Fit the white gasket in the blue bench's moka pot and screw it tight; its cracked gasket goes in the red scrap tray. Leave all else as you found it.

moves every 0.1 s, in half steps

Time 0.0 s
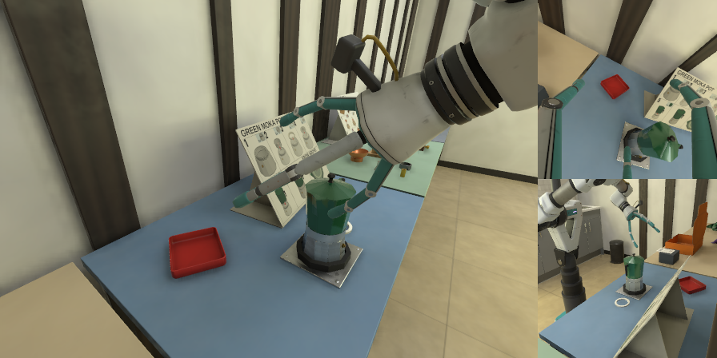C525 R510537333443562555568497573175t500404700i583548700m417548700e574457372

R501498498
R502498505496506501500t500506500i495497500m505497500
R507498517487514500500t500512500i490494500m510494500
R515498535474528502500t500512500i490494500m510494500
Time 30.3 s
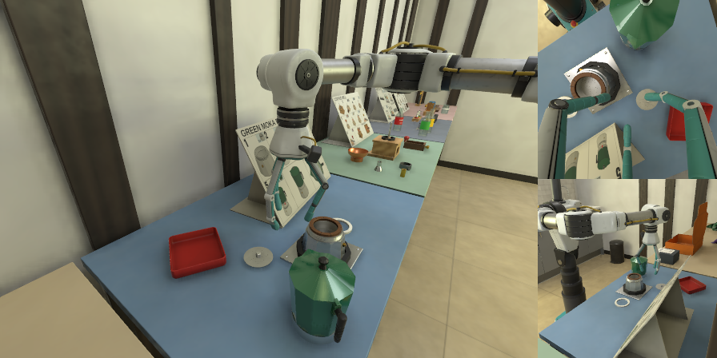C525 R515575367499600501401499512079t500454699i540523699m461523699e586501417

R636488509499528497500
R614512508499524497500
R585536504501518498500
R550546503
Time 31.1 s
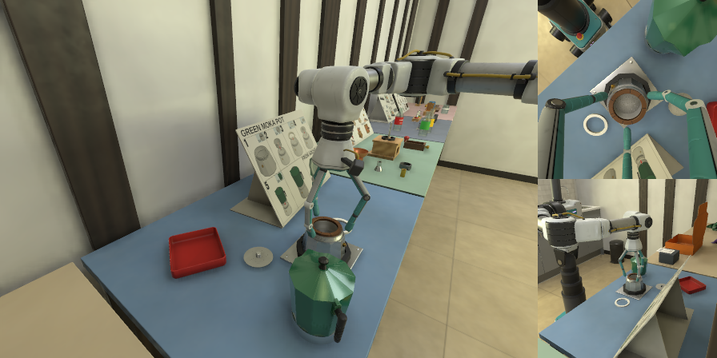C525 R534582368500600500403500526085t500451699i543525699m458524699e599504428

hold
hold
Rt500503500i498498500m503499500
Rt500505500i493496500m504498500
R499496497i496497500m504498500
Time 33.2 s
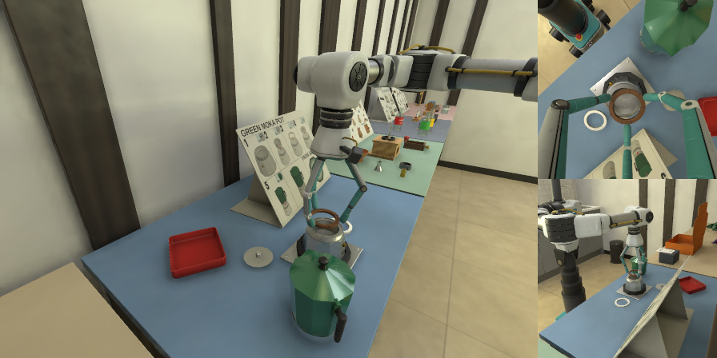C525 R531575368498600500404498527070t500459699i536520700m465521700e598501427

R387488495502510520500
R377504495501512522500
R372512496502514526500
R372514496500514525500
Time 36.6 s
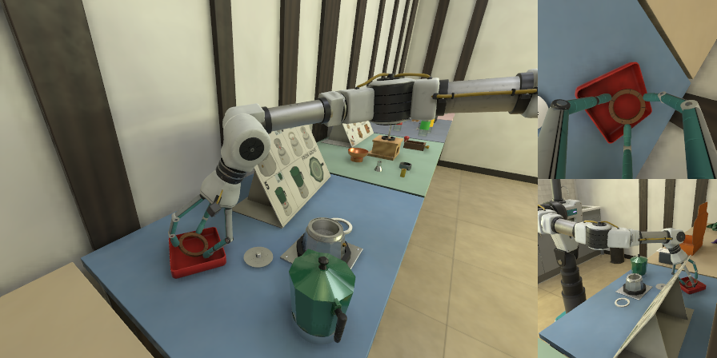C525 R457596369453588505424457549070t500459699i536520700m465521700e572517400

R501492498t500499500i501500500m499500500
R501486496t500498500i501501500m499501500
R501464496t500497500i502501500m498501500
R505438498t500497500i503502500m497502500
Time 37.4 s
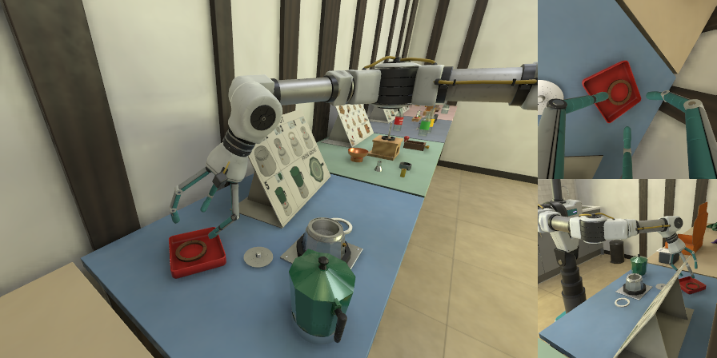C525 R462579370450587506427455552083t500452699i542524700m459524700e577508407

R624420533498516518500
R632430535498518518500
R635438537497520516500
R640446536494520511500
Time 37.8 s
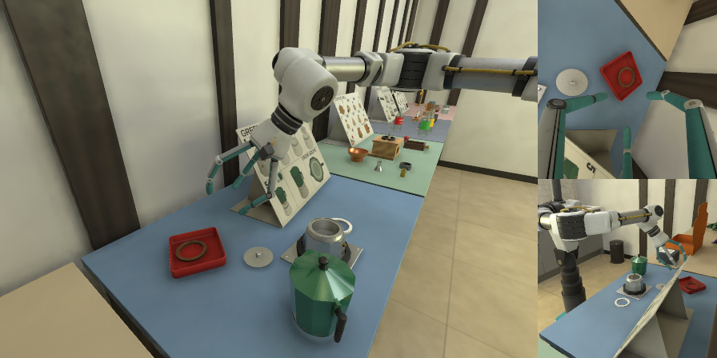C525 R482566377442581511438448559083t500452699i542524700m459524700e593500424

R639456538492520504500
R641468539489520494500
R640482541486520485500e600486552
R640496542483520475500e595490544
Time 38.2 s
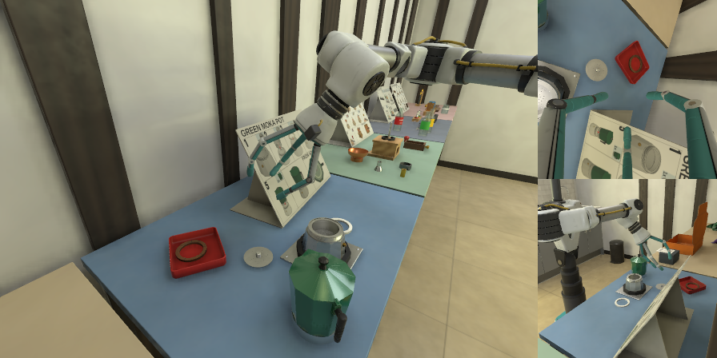C525 R504561383443581513445451568083t500452699i542524700m459524700e610497434

R635512543481520464500e585494536
R632526542480520453500
R627538542481520447500
R623548541482520443500
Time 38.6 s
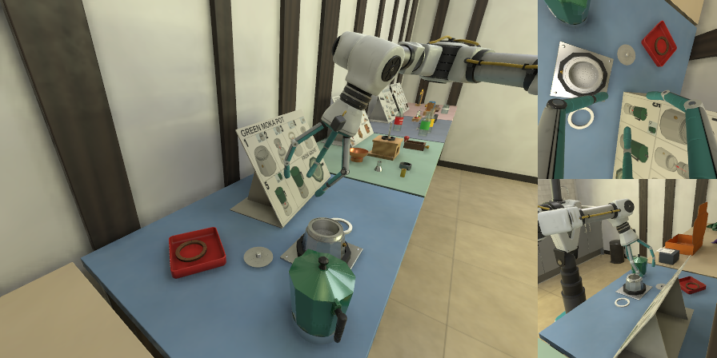C525 R527565390463593509445471578083t500452699i542524700m459524700e623496439

R616564538484520443500
R605580534484518448500
R582602526487514457500
R561616519492510470500
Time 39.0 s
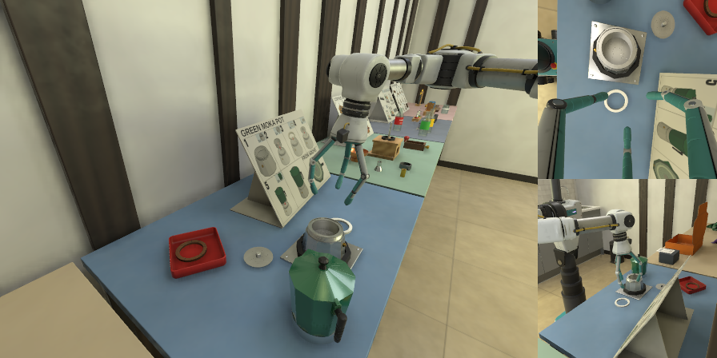C525 R546577396491600502448494585083t500452699i542524700m459524700e627501441

R538610511496506482500
R520590505
R508556501
R503528497501500498500
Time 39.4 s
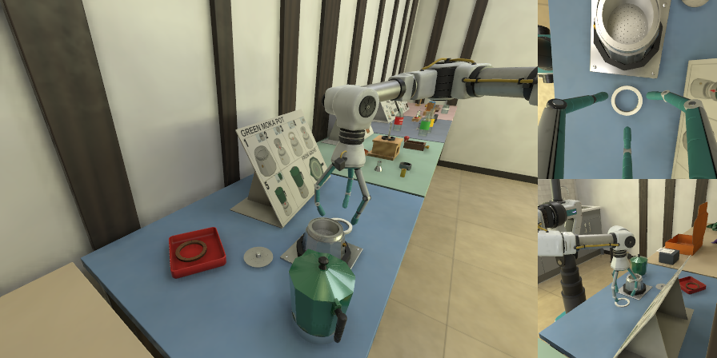C525 R551593397500600500450500587083t500452699i542524700m459524700e628508441

hold
hold
hold
hold
R501514498e502502501
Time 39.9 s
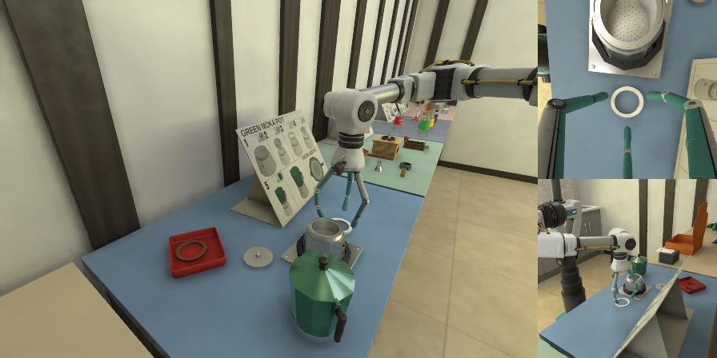C525 R551595397500600500450500587083t500452699i542524700m459524700e627509441

R501530498e500508500
R501540498
R501536498
R501524498
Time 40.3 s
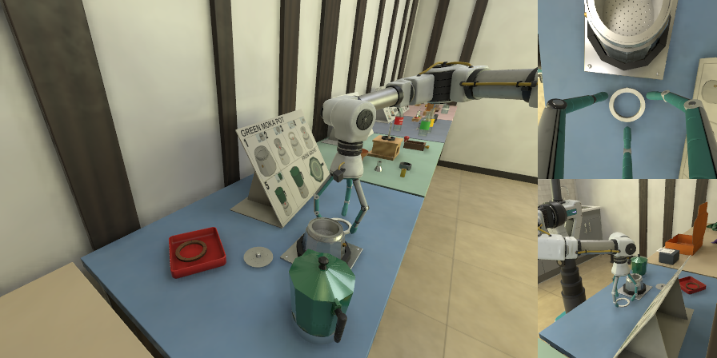C525 R551599397500600500450500587083t500452699i542524700m459524700e627510441

hold
hold
hold
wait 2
Rt500505500i496498500m504497500
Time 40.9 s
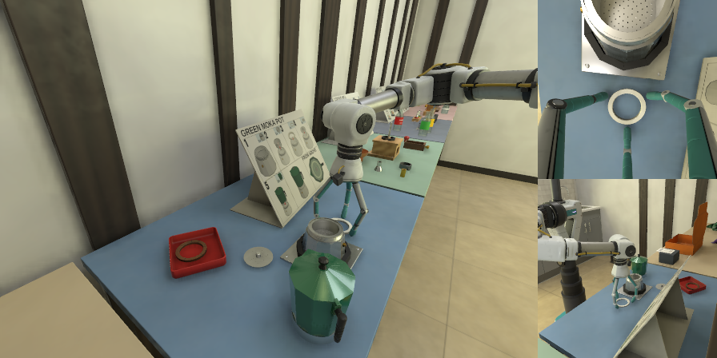C525 R551602397500600500450500587083t500452699i542524699m459524700e627511441

hold
Rt500505500
Rt500505500i496498500m504498500
Ri496498500m504498500
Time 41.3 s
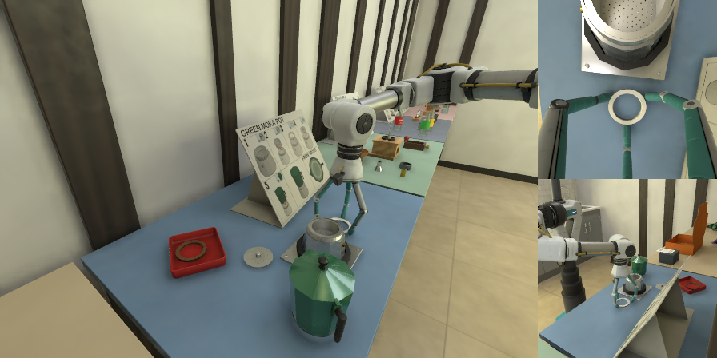C525 R551602397500600500450500587074t500458699i538522699m462522699e627511441

Rt500501500i498499500m502499500
Rt500501500i497499500m503499500
Rt500502500i497498500m503498500
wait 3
R501480498
R501456496
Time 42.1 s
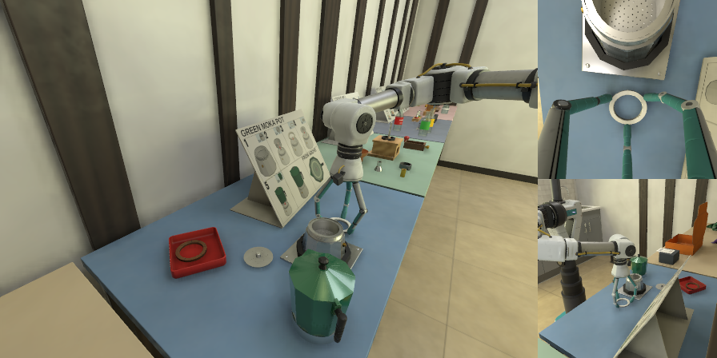C525 R551601397500600500450500587069t500460700i536521700m464521700e627511441

R499418496
R497388490
R485374471
R472378448e458448486
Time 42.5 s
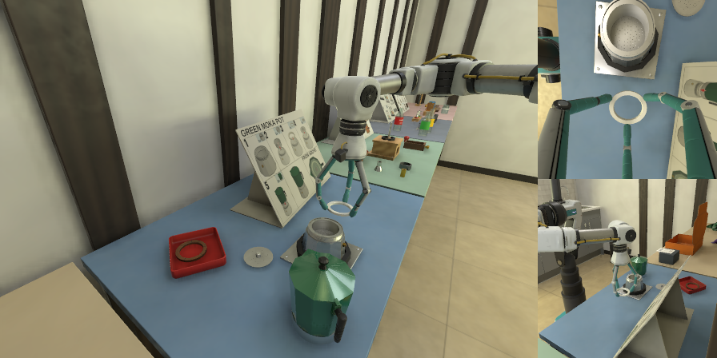C525 R550584395500600500450500587068t500460700i536521700m465520700e627505441

R455404417e425456472
R441436390e400466459
R432468374
R430490374
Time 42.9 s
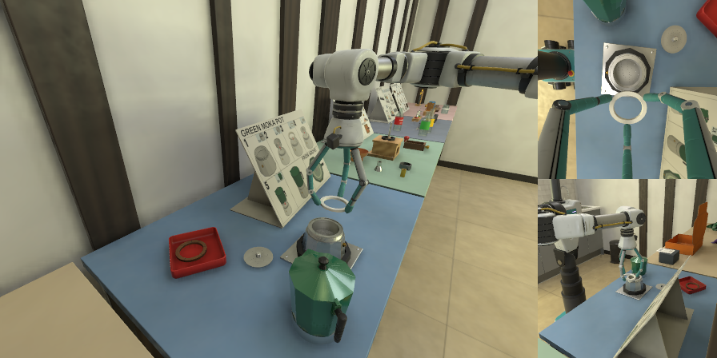C525 R541574379500600500450500587068t500460700i536520700m465520700e612499435

R444518398i499499500
R464540428
R483544462m501499500
R495534483
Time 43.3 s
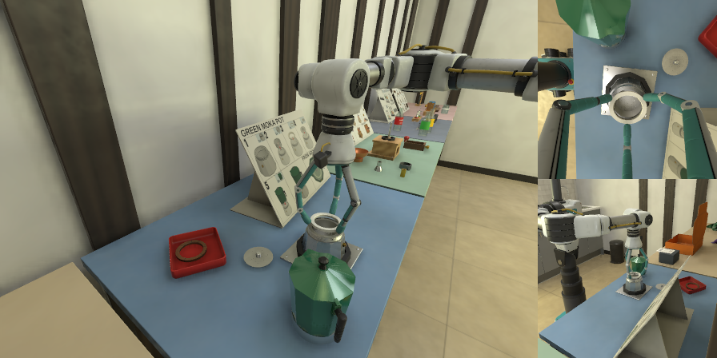C525 R534580368501600500450500587068t500460700i536520700m465520700e599501428

hold
R501506496
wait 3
Rm500499500
Rt500499500i499500500m500500501
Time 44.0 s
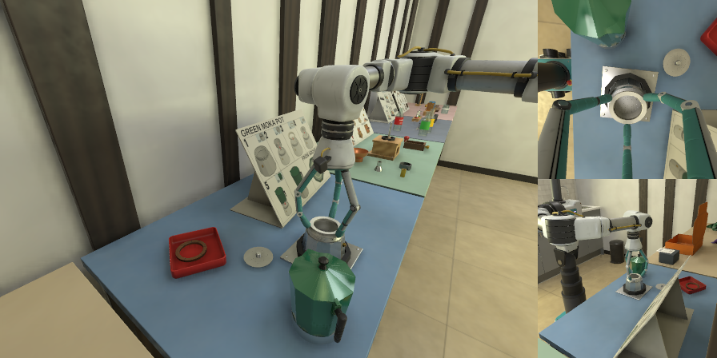C525 R534581368500600500450500587068t500461700i536520700m465520700e599503428

Ri501501500m499501500
Rt500498500i502501500m498501500
Rt500497500i503501500m497501500
Rt500497500i503502500m497502500
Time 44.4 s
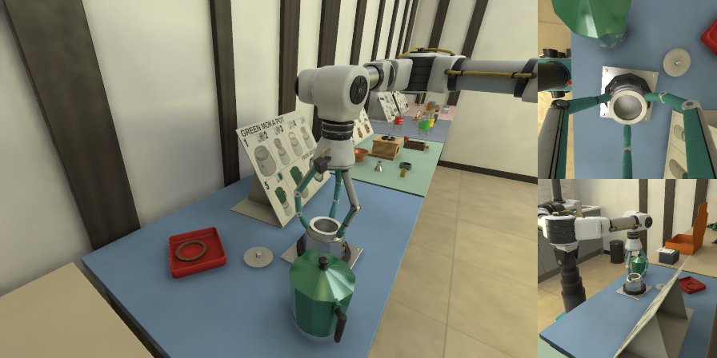C525 R534581368500600500450500587073t500458700i538521700m463521700e599503428

Rt500492500i507504500m493504500
Rt500488500i509506500m491506500
Ri507504500
Rt500495500
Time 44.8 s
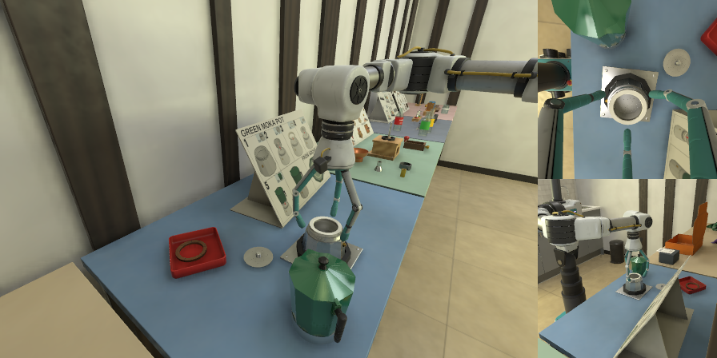C525 R534581368500600500450500587095t500446700i547527700m454527700e599503428

hold
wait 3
R499474497t500505500i495497500m504497500
R492452497t500511500i490495500m509494500
R462444493t500512500i490494500m510494500
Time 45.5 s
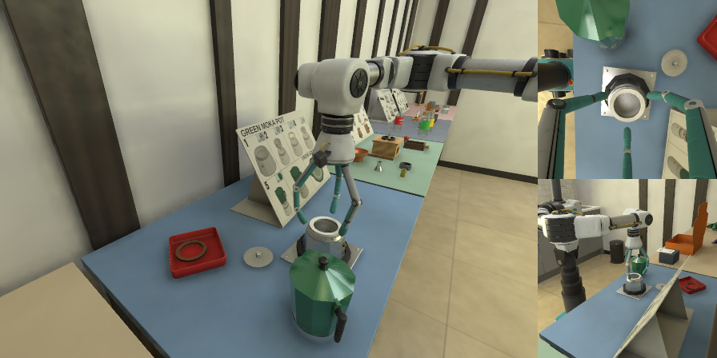C525 R534577368500600500450500587080t500454700i540523700m459523700e599501428

R429456490t500512500i490494500m510494500
R398488488t500512500i490494500m511494500
R382518486t500512500i489494500m511494500
R376540484t500512500i489494500m511494500
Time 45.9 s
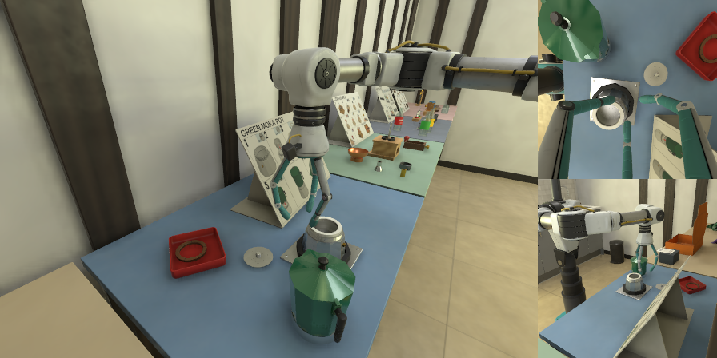C525 R521575367501600500450501587054t500467700i529517700m471517700e590500421

R376552486t500512500i489494500m511494500
R384564487t500502499i498499499m502499499
R398578490t500506499i493496498m508496498
R425590491t500503500i498499500m503498500
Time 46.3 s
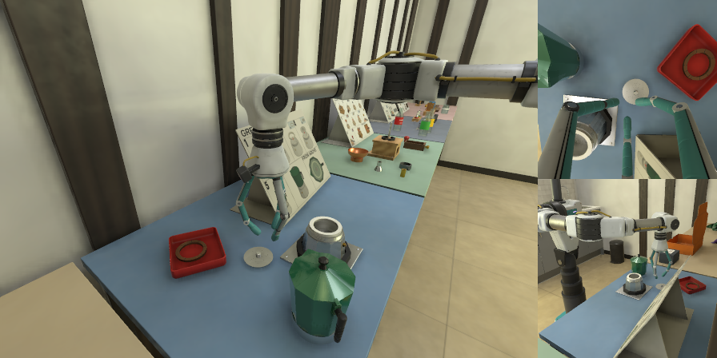C525 R500587365501600500450501587031t500478699i519511698m481511699e578506409

R453594494i497498501
R478578497t500499501i502501501m499500501
R492556499t500504499i495497498m506497498
R499530497t500502500i498499500m502499500
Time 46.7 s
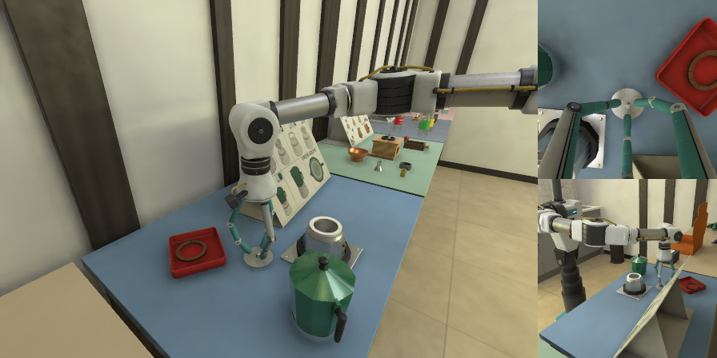C525 R495599365501600500450501587024t500481699i516509698m485509699e575513404

Rt500503499i496498499m504498499
Rt500506498i492496498m507496498
R501500498t500500501i500500501m499501500
Rt500498501
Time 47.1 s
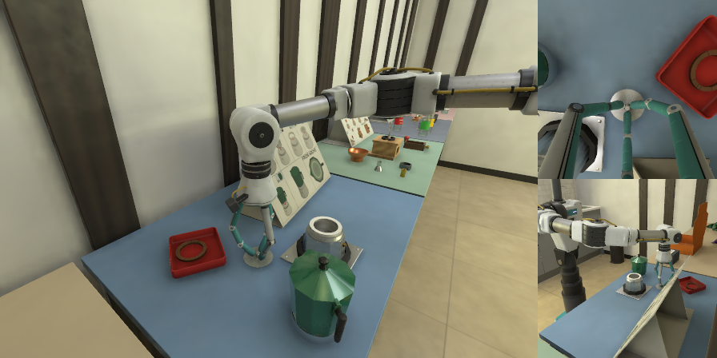C525 R495600365500600500450500587014t500485698i511507698m489506698e575514404

hold
Rt500505500i496497500m502498501
Rt500505500i495497500
Rt500505500
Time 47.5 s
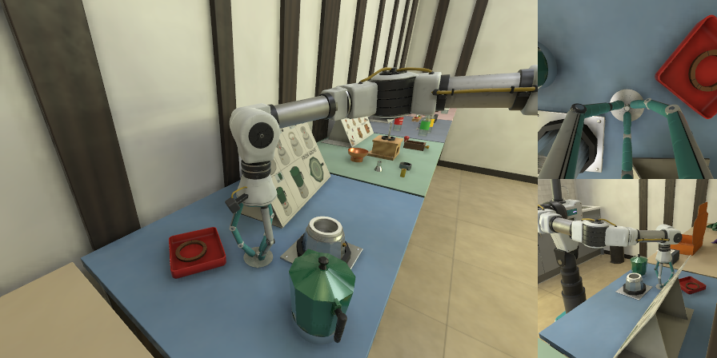C525 R495600365500600500450500587014t500487699i511506700m488507700e575514404

Rt500505500i496498500m504498500
Rt500502499i497498499m503499499
Rt500506498i492495497m508495497
Rt500509496i487492494m513492494
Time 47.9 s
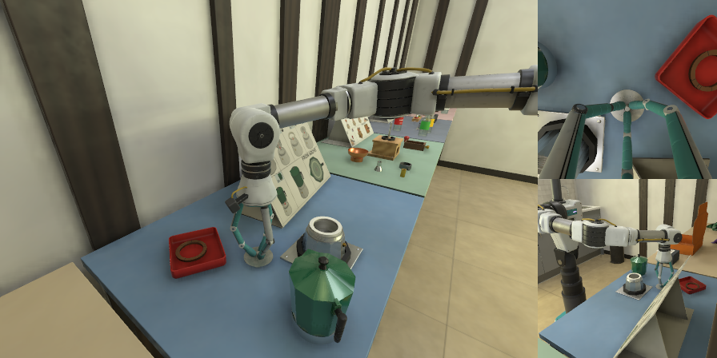C525 R495600365500600500450500587008t500490699i509505699m490505699e575514404

Rt500510496i486492494m513492494
Rm513493495
Rt500509497
hold
hold
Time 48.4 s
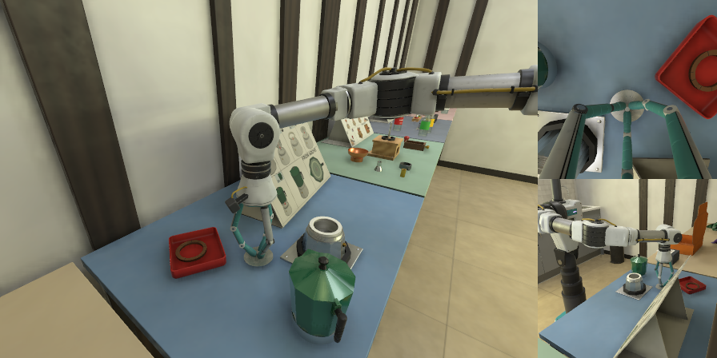C525 R495600365500600500450500587007t500491698i508505699m490505699e575514404

R501480496
R503458497
R513424498e507456515
R527398501
